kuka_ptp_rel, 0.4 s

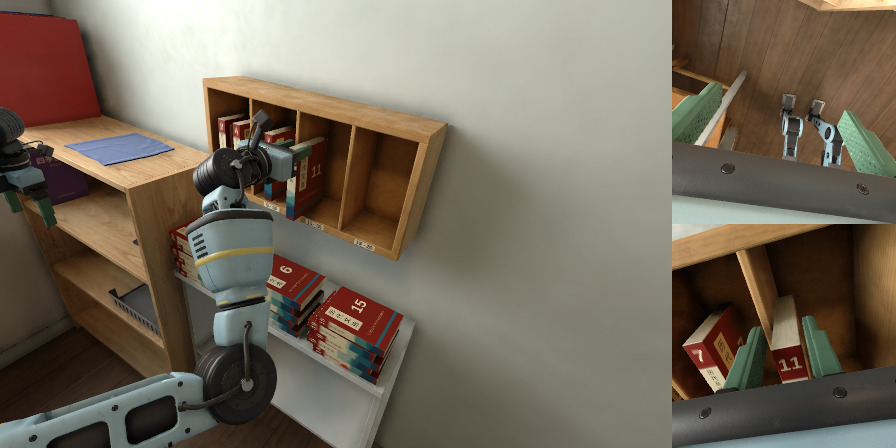R joints 106 38 -36 95 14 -66 41, 728 -334 459, 99 -15 -1, -15 -99 -1, 36. L joints 133 48 -83 103 101 -103 56, 505 249 222, 0 0 -100, 0 -100 0, 110. Torso joints 333. Base. Camera 128 -628 685, 82 25 -52, 36 -93 12

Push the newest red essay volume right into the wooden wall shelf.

R: PTP_REL {A1 -2.89, A2 2.53, A3 1.14, A4 6.59, A5 -0.23, A6 -2.74, A7 1.40}
L: PTP_REL {A1 0.02, A2 0.00, A3 0.01, A4 0.05, A5 0.02, A6 -0.01, A7 0.05}
